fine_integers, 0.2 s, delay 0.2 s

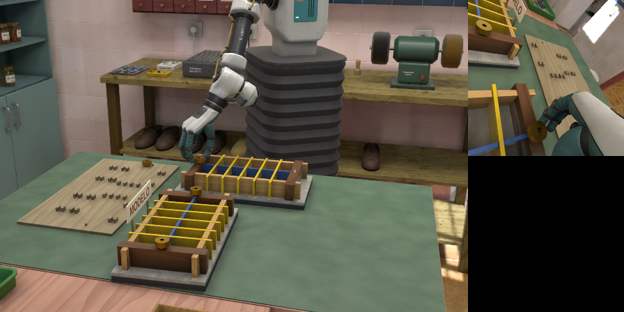R 487 -476 85, 0 0 -100, 31 -95 0, 38, tips 15 20 124, 24 74 126, 6 73 126, -10 40 66, -21 39 60. Base. Camera 2013 -785 640, -91 25 -34, 26 97 0
48665,-47584,8457,31028,4869,-67,3835,1503,2043,12414,2412,7423,12585,624,7332,12572,-987,4006,6604,-2148,3865,5951,0,0,0

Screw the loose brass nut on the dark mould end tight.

49200,-47742,8426,29922,9610,-30,3758,1429,2003,12353,2310,7220,12485,558,7363,12597,-989,4007,6618,-2123,3867,5956,-2,3,0
